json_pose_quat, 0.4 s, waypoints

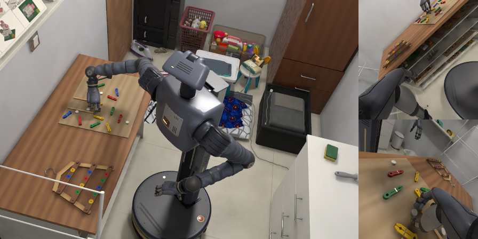R 187 -576 33, 1 0 -100, 45 90 0, 25, tips 15 26 124, 23 65 126, 6 67 125, -10 40 66, -22 39 60. L 199 137 35, 0 0 -100, -50 86 0, 96, tips 15 12 123, 21 -106 124, 4 -106 125, -13 -107 122, -28 -104 102. Base. Camera 870 747 1622, -49 -46 -74, -77 63 11
{"right": {"position": [0.187, -0.576, 0.033], "rotation": [0.003, 0.229, 0.973, 0.000], "gripper": 0.025, "thumb": [0.015, 0.026, 0.124], "index": [0.023, 0.065, 0.126], "middle": [0.006, 0.067, 0.125], "ring": [-0.010, 0.040, 0.066], "little": [-0.022, 0.039, 0.060]}, "left": {"position": [0.199, 0.137, 0.035], "rotation": [0.001, 0.260, -0.966, 0.000], "gripper": 0.096, "thumb": [0.015, 0.012, 0.123], "index": [0.021, -0.106, 0.124], "middle": [0.004, -0.106, 0.125], "ring": [-0.013, -0.107, 0.122], "little": [-0.028, -0.104, 0.102]}, "base": [0.000, 0.000, 0.000]}

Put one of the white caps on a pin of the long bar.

{"right": {"position": [0.187, -0.577, 0.022], "gripper": 0.010, "thumb": [0.015, 0.032, 0.124], "index": [0.024, 0.054, 0.125], "middle": [0.006, 0.059, 0.125], "little": [-0.021, 0.039, 0.060]}}
